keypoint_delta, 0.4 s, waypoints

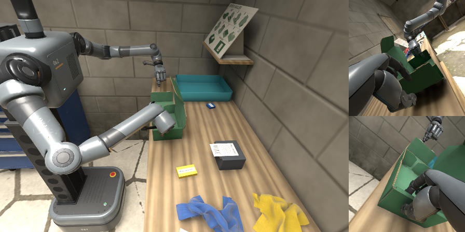R -33 609 674, 1 99 16, -3 -16 99, 0, tips 15 37 123, 24 55 122, 6 46 61, -14 43 57. L -72 515 1046, 12 90 -42, -27 43 86, 15, tips 17 -25 122, 25 -68 124, 6 -44 73, -13 -40 66. Base. Camera 662, 3 59 80, 100 -5 0

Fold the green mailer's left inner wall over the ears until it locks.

R502509500495500498495500498t507534483i498476486m500499502r500500500 L503526498500498490501490484t499503501i501497501m500500502r500501501 B500500500
